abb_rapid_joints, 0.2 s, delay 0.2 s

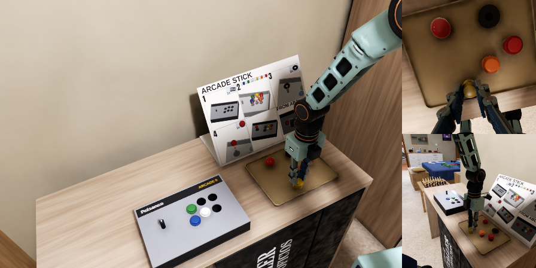R joints -14 37 3 118 -4 26 4, 435 117 53, -1 0 -100, 27 -96 0, 24. Torso joints 343. Base. Camera -114 461 817, 74 -6 -67, -17 -98 -10
MoveAbsJ [-13.7,36.6,3.0,118.0,-4.1,25.8,3.9], vmax, fine, tool0;
g_MoveTo 23.5;
Set_torso [342.9];
Set_base [0.0,0.0,0.0];

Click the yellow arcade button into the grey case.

MoveAbsJ [-16.3,28.5,3.6,116.6,-3.2,35.3,6.8], vmax, fine, tool0;
g_MoveTo 14.8;
